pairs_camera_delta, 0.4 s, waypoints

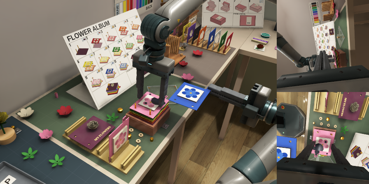R 43 23 877, -3 81 59, -84 -34 42, 75. L 247 -10 837, -79 -38 49, -2 80 59, 1. Base. Camera 631, 2 -80 -59

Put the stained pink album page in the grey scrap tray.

R: position x=+0 y=+7 z=+5 rotation rx=-0.1 ry=+0.4 rz=+0.3 grip=-14 | L: position x=+0 y=+0 z=+0 rotation rx=+0.1 ry=+0.0 rz=+0.0 grip=+2 | base forward=+0 left=+0 turn_left=+0.0
